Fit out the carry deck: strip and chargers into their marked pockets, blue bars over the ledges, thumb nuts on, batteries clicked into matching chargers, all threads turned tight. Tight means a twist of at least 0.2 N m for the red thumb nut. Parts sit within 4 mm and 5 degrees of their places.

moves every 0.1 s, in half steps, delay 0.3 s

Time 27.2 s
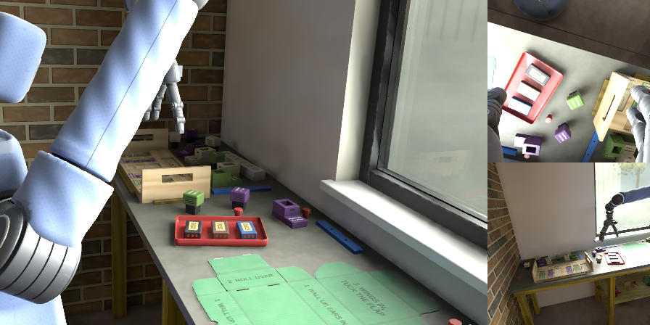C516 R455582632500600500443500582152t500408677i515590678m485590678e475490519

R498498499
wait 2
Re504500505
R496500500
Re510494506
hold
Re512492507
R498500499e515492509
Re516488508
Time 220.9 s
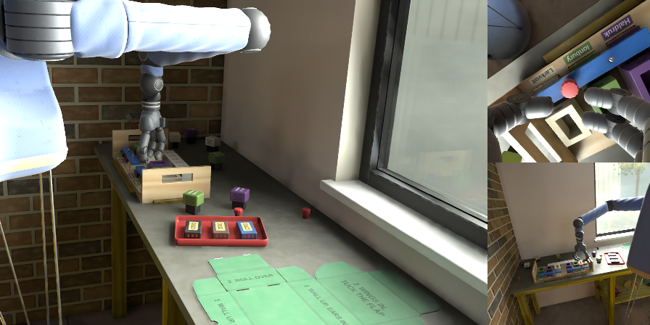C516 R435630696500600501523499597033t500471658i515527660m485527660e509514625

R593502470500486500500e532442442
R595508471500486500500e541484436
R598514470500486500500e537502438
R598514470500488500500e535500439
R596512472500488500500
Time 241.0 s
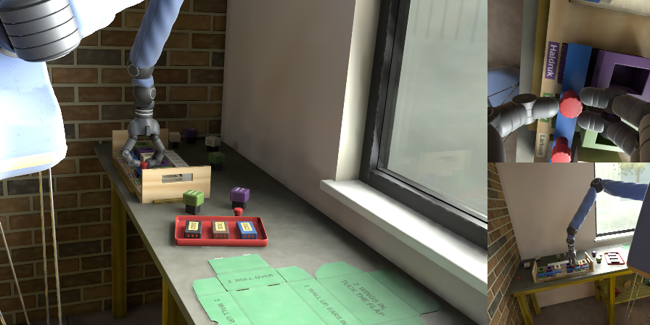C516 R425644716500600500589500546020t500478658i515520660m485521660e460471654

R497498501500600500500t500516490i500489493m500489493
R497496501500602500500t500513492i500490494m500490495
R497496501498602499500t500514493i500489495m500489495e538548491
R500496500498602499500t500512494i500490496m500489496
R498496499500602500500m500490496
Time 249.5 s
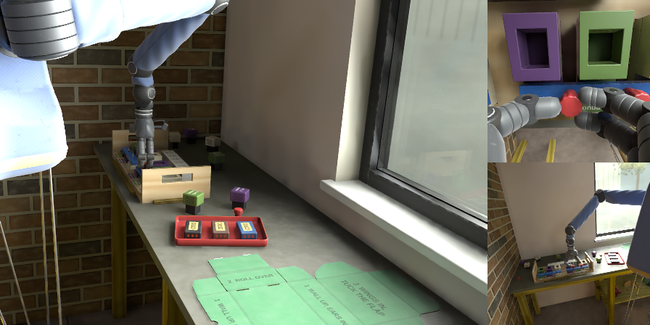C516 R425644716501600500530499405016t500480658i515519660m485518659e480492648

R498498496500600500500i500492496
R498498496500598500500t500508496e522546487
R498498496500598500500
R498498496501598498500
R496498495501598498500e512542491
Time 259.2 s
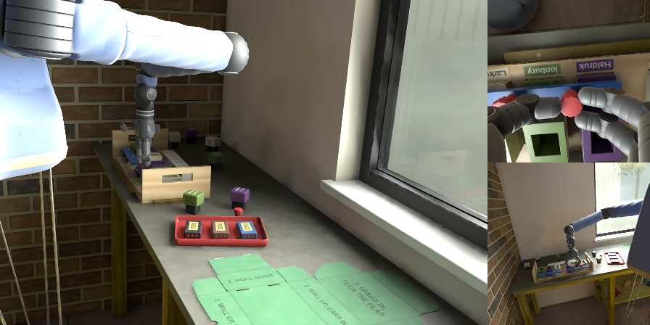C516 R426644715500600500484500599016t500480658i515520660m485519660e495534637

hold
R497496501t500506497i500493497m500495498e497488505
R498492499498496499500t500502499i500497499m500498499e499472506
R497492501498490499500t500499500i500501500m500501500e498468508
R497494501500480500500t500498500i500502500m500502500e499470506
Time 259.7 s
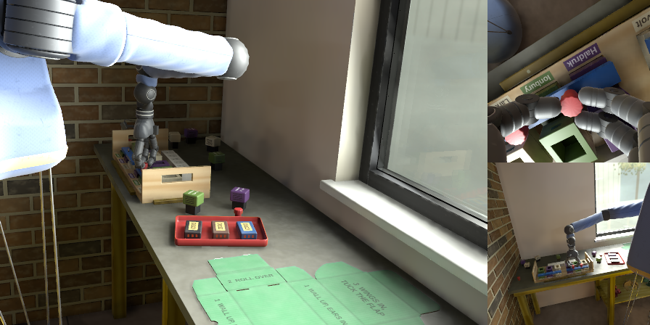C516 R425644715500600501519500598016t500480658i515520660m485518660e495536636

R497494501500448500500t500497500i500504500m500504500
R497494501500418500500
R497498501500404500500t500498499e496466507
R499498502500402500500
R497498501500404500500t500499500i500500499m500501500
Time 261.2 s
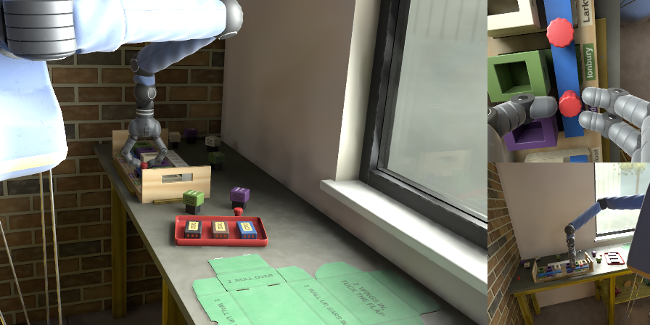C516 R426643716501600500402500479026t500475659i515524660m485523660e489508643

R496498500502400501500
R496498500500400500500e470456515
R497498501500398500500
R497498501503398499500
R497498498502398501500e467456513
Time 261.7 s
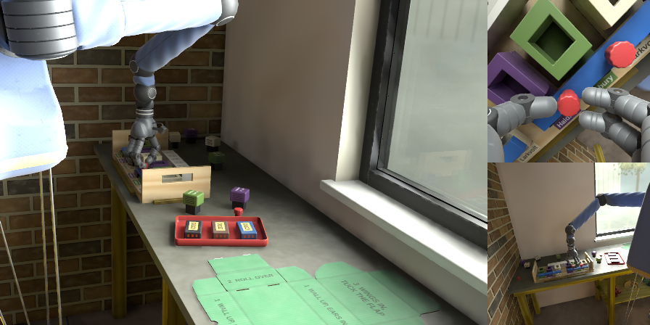C516 R425643716500600500463500407026t500475659i515524660m485523660e485498646

R497496498500400500500
R497496498500400500500
R498498499502398501500
R498498499502398501500e457460514
R499498497500400500500
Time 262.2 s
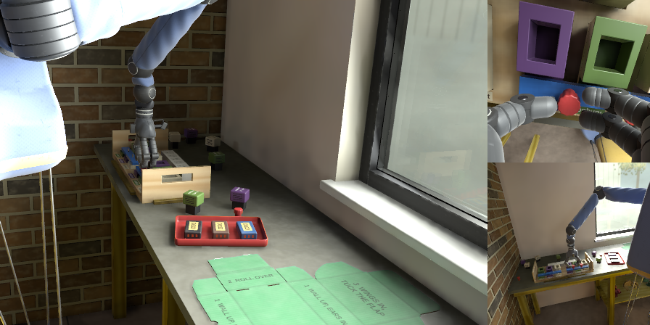C516 R425643716500600500556500417026t500475659i515524660m485523660e475485650

R497496498500398500500
R498498499502398501500
R499498497502398501500
R499498497500406500500e445472514
R498496499500442500500
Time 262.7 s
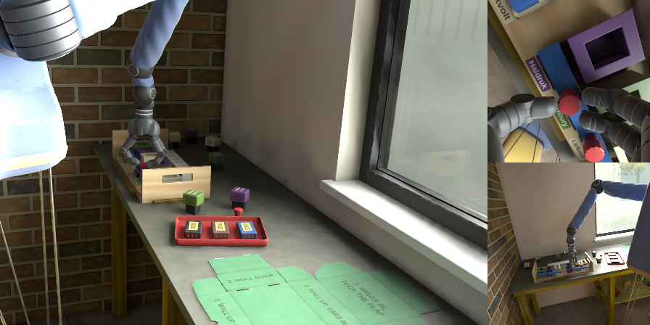C516 R425643716500600500600500501026t500475659i515524660m485523660e462473653

hold
hold
hold
hold
R498500499t500504500i500496500m500496500e512514500
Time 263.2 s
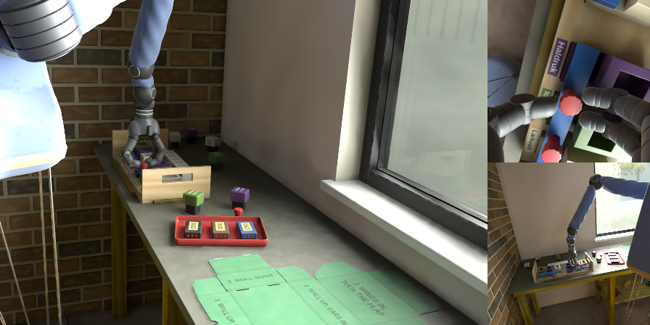C516 R425643715500600500579500561026t500475659i515524660m485523660e452466656

R498504499500502500500t500505500i500495500m500495500e522522499
R500502500500508500500t500505500m500495500e527524498
R500500500500520500500t500499500i500495500m500495500e531524495
R500500500500548500500i500501500m500495500
R497500501500578500500t500500499i500499499m500499499e570554484
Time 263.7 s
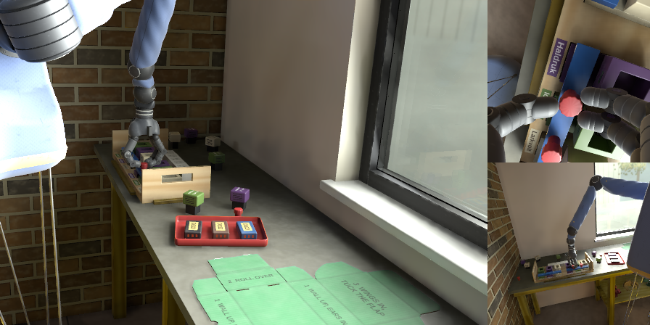C516 R425644716500600500580500561021t500478659i515521660m485521660e454468655

R497500501500594500500t500509496i500494497m500495497e585570479
R498498499498600499500t500515492i500488495m500490494
R498498499498602499500t500517491i500486494m500487493
R498498499499602497500
R498496499498602499500t500517491i500485494m500487493
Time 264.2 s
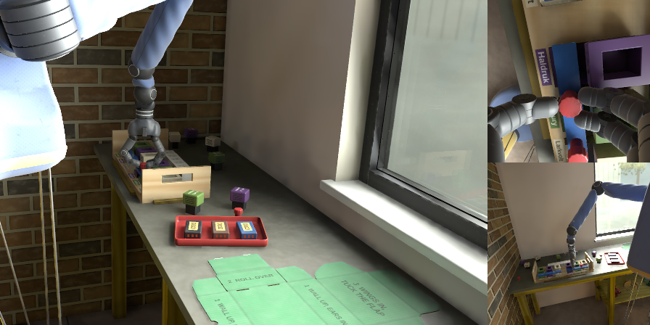C516 R425644716499600500599501511018t500478658i515519659m485517660e469478652

R498496499500602500500i500485493
R498498499500602500500m500486492e533550487
R498498499499602502500
R498498499499602502500
R498498499500602500500e527548486
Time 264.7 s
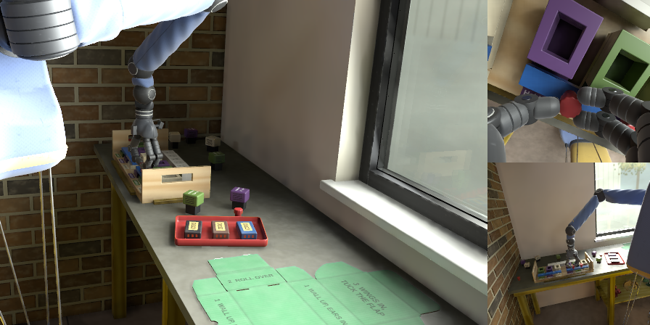C516 R425644716501600500564500423016t500479658i515518660m485516660e480492648

R498498499500602500500
R498496499500600500500
R498498499500594500500e514530492
R498498499502586501500
R498498499500584500500e514528492
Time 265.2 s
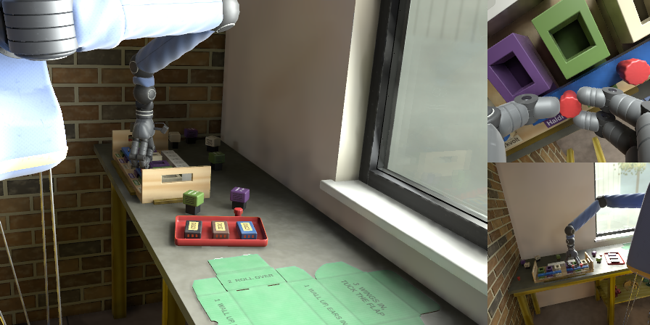C516 R425644716501600500472500404015t500479658i515518660m485516660e487505645

R499496497500590500500
R498498499501594498500
R498498499501596498500
R498498499500596500500e512542488
R497498498500598500500
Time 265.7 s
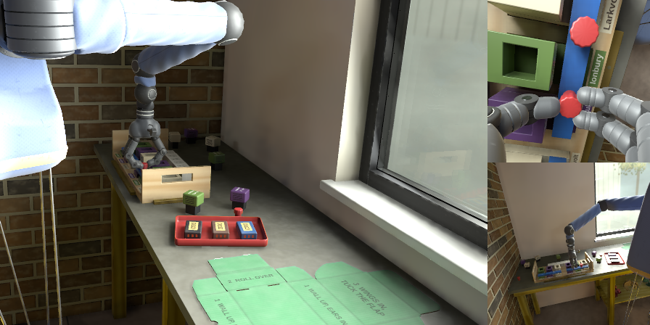C516 R426644716500600499412499452015t500479658i515518660m485516660e491514642

R497498498501598498500
R497498498501596498500e504532493
R497498498498596499500
R497498498498596499500
R497498498499596497500
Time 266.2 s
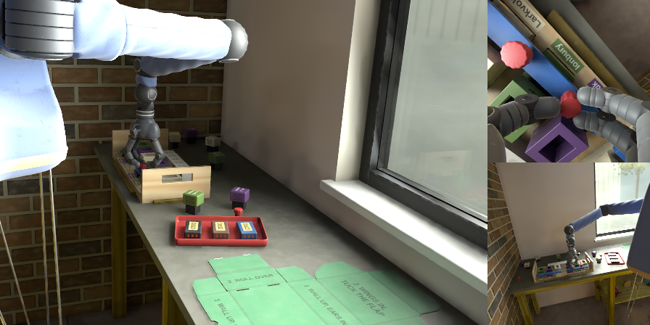C516 R426645716499600500413500550015t500480658i515518660m485516660e494526639

R498498499498598499500e498532496
R498498499498596499500
R498498499499568497500
R499498497501530498500
hold
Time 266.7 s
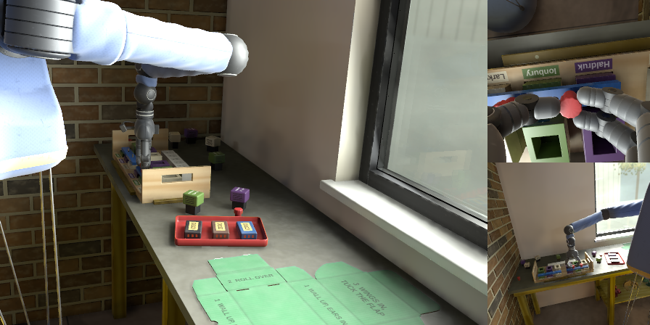C516 R425645715499600500488500599015t500480658i515518660m485516660e495535637

hold
R499498497498520499500e497470510
R498498499498536499500e492452516
R500498500498526499500
R501498498e497488505
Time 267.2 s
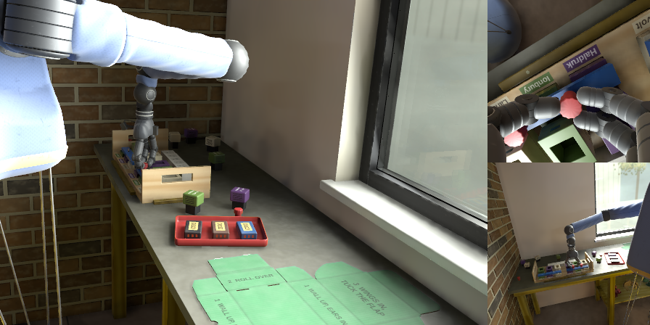C516 R425645715499600501518499598015t500480658i515518660m485517660e495538636

hold
hold
Rt500512494i500489494m500488493
Rt500504498i500496498m500496498
Rt500499500i500501500m500501500
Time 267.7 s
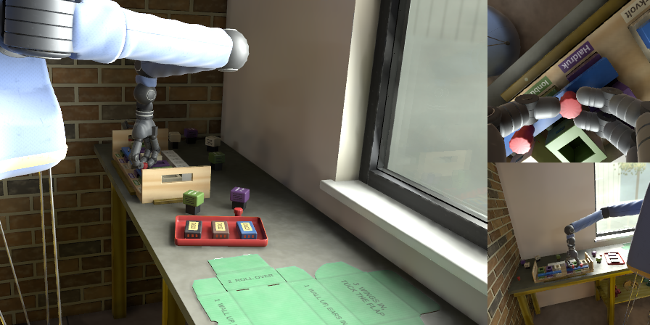C516 R425645716499600501534500594015t500480658i515518660m485517660e495531638

Rt500498500i500502500m500502500
Rt500497500i500504500m500503500
Rt500496500i500504500m500504500
Rt500494501i500507500m500507500
Rt500496500m500505500
Rt500498500i500503500
hold
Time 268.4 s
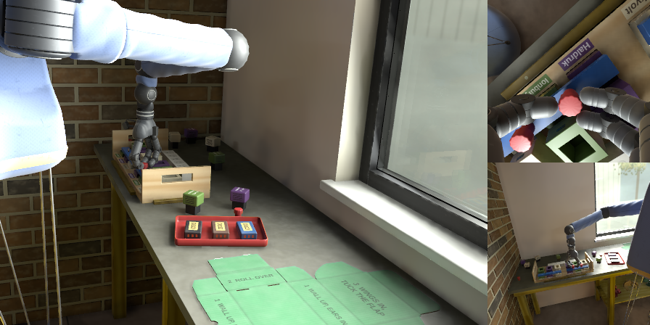C516 R426645715500600500535500594024t500475658i515522660m485521660e495531638

Rt500501500
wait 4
R496498502
hold
hold
Rm500502500
hold
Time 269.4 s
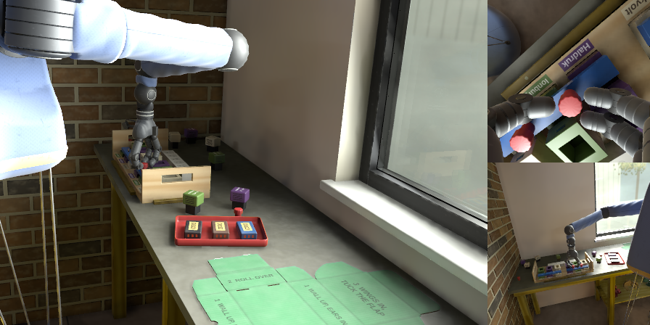C516 R425645715500600500535500594030t500473658i515526660m485525660e495531638

R498494499t500498500i500501500m500503500
R497476498m500503500e499468506
R499452497500498500500m500501500e499438509
R513432487500490500500e515430495
R529426475500480500500e532434475
R542442465500470500500e534426467
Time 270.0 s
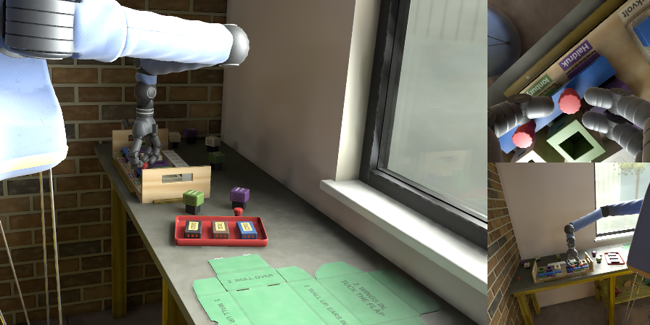C516 R425643715499600500535500594033t500472659i515527660m485527660e495527638

R551462458500464500500e530406466
R553482455497462501500e529414464
R554486458497464501500e530442462
R552498457498464499500e535476458
R554494458500462500500e538482453
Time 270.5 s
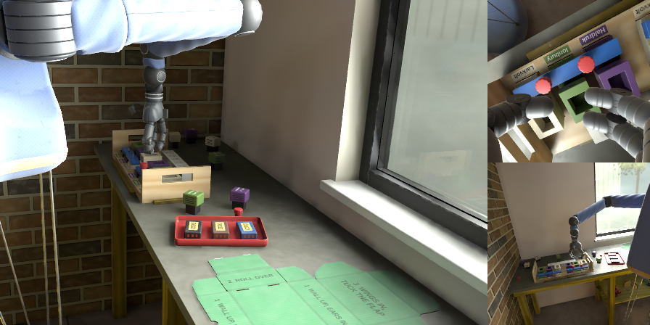C516 R436626707500600501510499599033t500471658i515527660m485527660e502505632

R555496456500462500500e540486449
R552496457500464500500e537484450
R552496457500464500500e530482455
R552496457498464499500e536498449
R552496457498464499500e537504447
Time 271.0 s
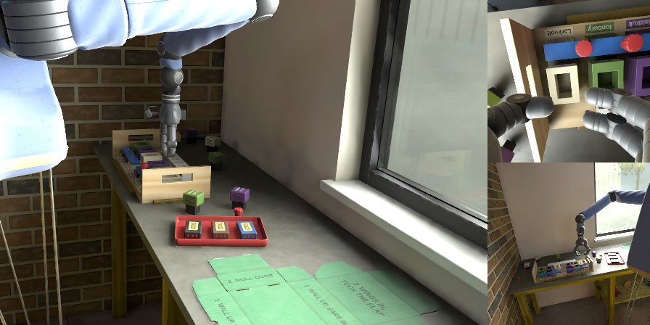C516 R452626695500600500474500597033t500471658i515527660m485527660e512494619

R552496457500464500500
R554496458500464500500
R552496457500462500500
R551494458500462500500
R552496457498464499500e520480451
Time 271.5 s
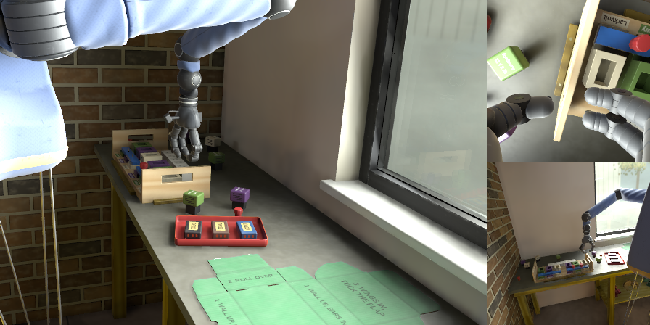C516 R467625683500600500442500582033t500471658i515527660m485527660e522491604

R552496457499464497500
R552494457501464498500
R554496458500464500500
R554496458498464499500
R552496457498462499500e516486451
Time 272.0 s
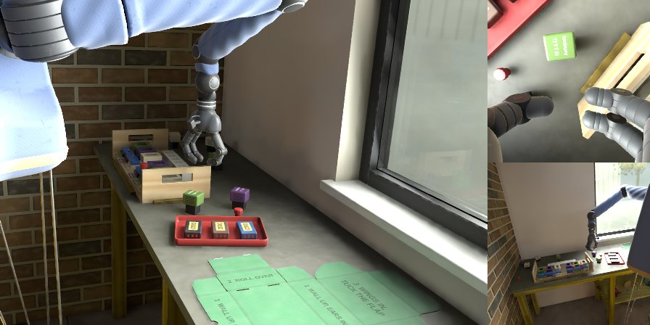C516 R483625671500600500417500556033t500471658i515527660m485527660e528486589

R552502457500462500500e515486448
R552510457501464498500
R551522458501464498500e521528445
R545546464500468500500e525562454
R538566469498474499500
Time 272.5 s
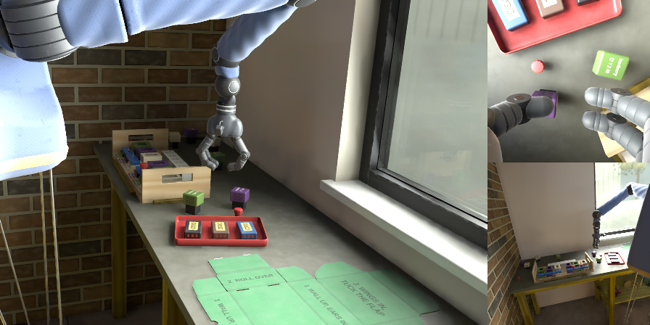C516 R498625658499600500403499523033t500471658i515527660m485527660e533483574

R521562480499486497500
R504544493501494498500e508546491
R497520501e506538494
R496504500
hold
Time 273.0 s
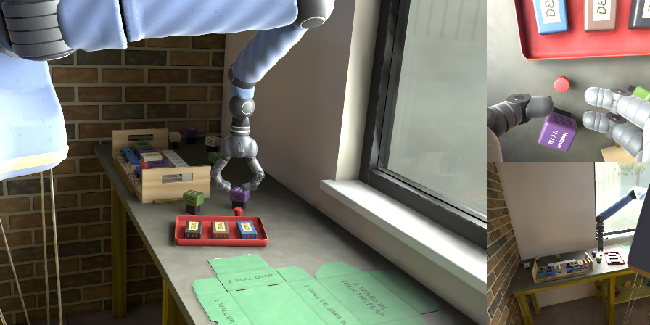C516 R508640650500600500400500500033t500471658i515527660m485527660e538494565

hold
R505512499
R511532497e506542490
R513546498e508566486
R514552497
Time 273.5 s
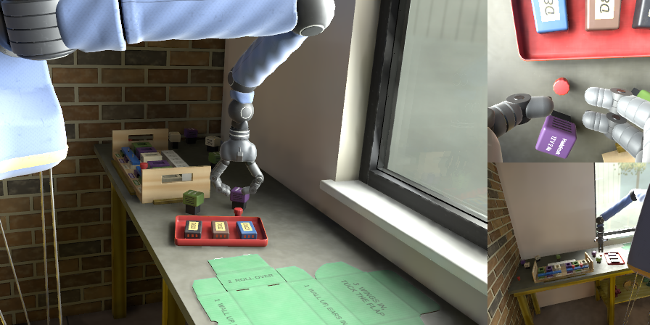C516 R508642650500600500400500499033t500471658i515527660m485527660e539498564

R507542497
R498530499
R496518500
R497514501
R498508499
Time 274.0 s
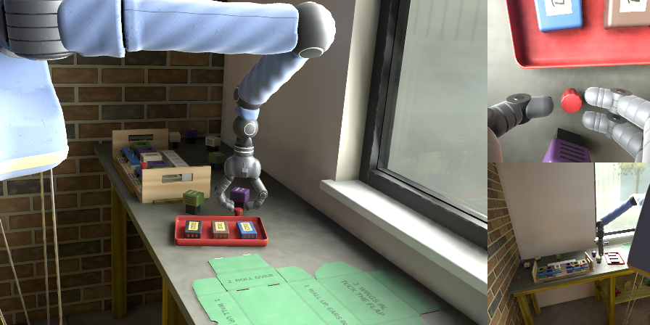C516 R512655650500600500400500499033t500471658i515527660m485527660e540510563

hold
hold
hold
Rt500509500i500491500m500492500
Rt500513500i500488500m500488500
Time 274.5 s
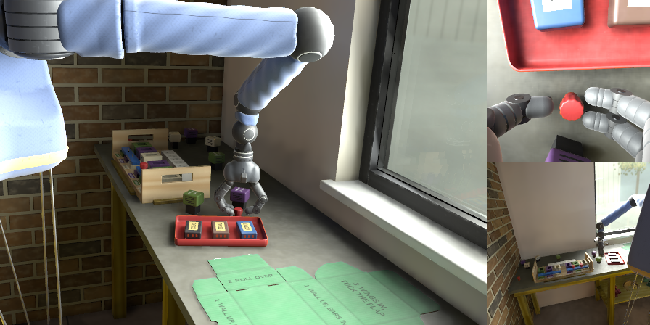C516 R512658650500600500400500499033t500471658i515527660m485527660e540512563

R497496501t500511500i500489500m500488500
Rt500502498i500498498m500498498
Rt500506494i500495495m500494495
Rt500512491i500491493m500490493
R496490500500498500500t500509495i500494496m500493496
R494478499500494500500t500509496i500492497m500490496
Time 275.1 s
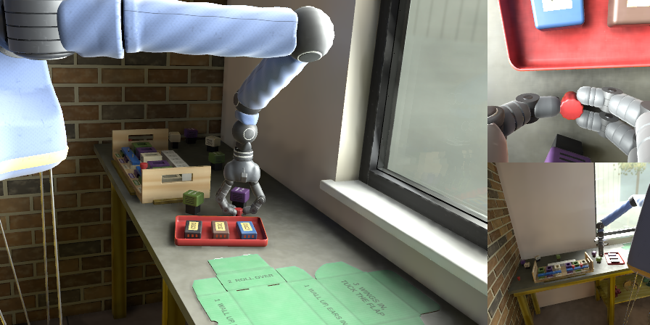C516 R512657650500600500400500499017t500480659i515518661m485520661e540512563

R490468497500484500500
R486466496500472500500t500509496
R484466495500466500500t500510496e498468503
R483468494500464500500i500491497m500489496e497468505
R481468496500462500500t500512495i500490496m500488495e498476499
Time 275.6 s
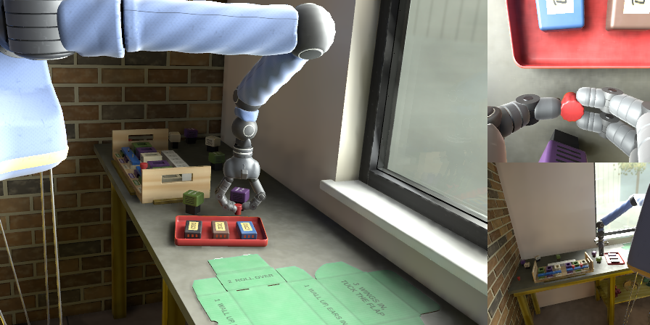C516 R511655649500600500400500496015t500481656i515518658m485520659e540510562

R483468494500462500500t500514493i500489495m500486494
R483466494500462500500t500515492i500488494m500486493
R484468495498464499500t500515492i500487494m500484493
R483470494498464499500e500490496
R483468494500462500500e504508481
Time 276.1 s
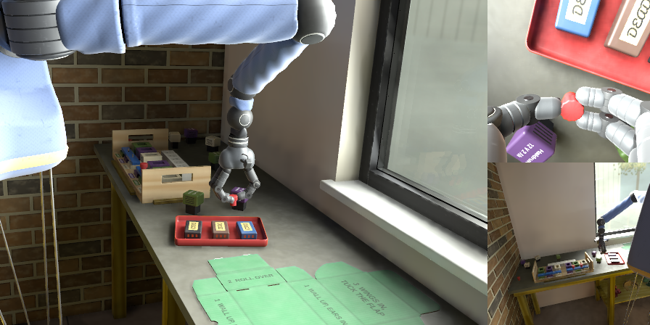C516 R507646648500600500409500459014t500482657i515517659m485519660e540502562

R483470494500462500500e504504481
R483470494500464500500
R484466495500464500500
R483468494500462500500
R483470494500462500500
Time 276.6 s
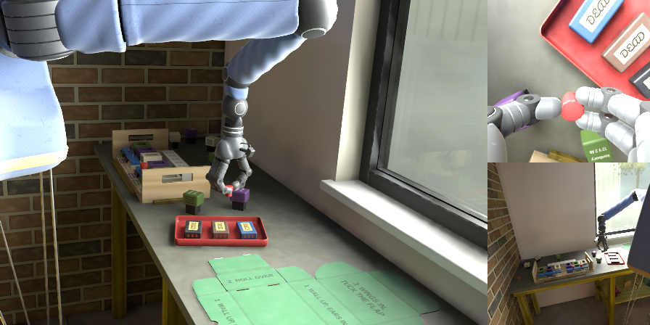C516 R503638646500600500429500429014t500482657i515517659m485519660e540499559

R483470494500464500500
R483470494498464499500e496474502
R483468494498462499500e497470498
R481468496500462500500e497474493
R483470494499464502500
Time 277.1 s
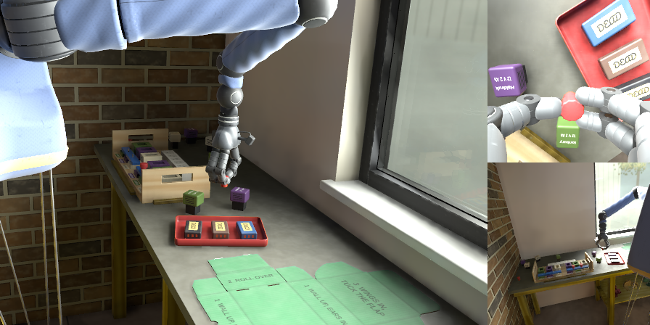C516 R499629645500600501459501409014t500482657i515517659m485519660e539493558

R483468494499464502500
R483470494500464500500
R486474496500470500500
R488482497500480500500
R492488498500488500500t500513494i500489495m500486492
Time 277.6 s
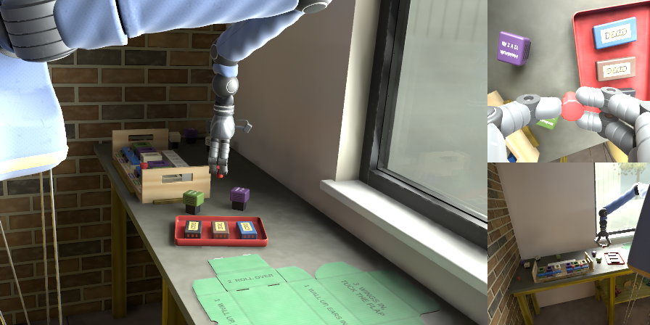C516 R495622643500600500493500400014t500482657i515517659m485519660e538485558

Rt500510496i500492497m500488494
hold
hold
Rt500510495m500489494 B501501501
B506506506
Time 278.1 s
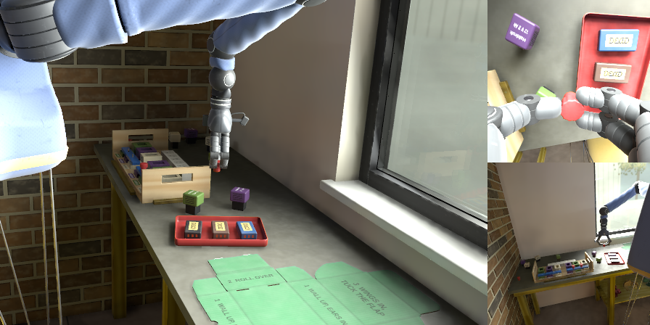C516 R493618642500600500511500401014t500481657i515517660m485519660e538482557

B514513512
B521520518
B527526524
B532531530
B536536534
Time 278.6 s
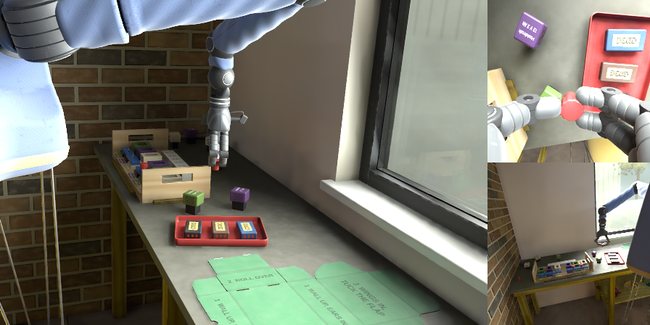C516 R491617648499600501513501401014t500481658i515517660m485519660e537482565

B540540538
B543543541
R496496500 B545545542
B546546543
B545545542
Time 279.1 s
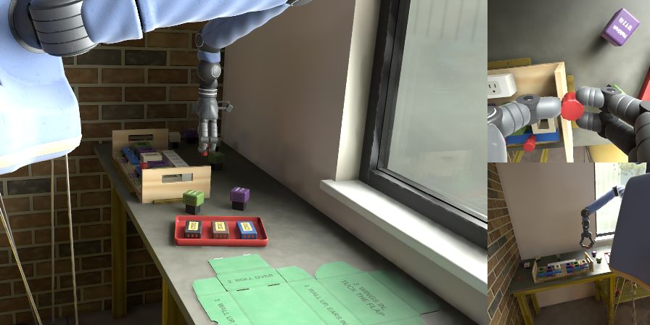C516 R479618691499600500524500403014t500481658i515517660m485519660e534482613

B543543541
B540540538
B536537534
B532532530
B527526525
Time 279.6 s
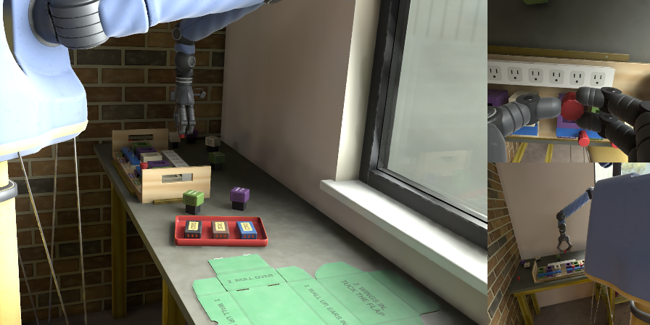C516 R453618746500600500540500408014t500481658i515517660m485519660e521482677

B520520519
B513513513
B507506506
hold
hold
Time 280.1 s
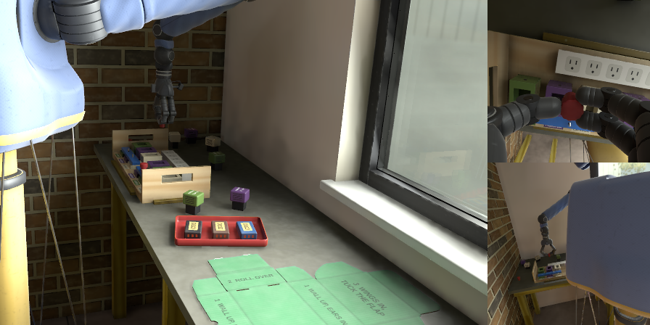C516 R431618779500600500549500413014t500481658i515517660m485519660e506482717

hold
hold
R489506495500494500500
R482512484500486500500
R476520474500478500500
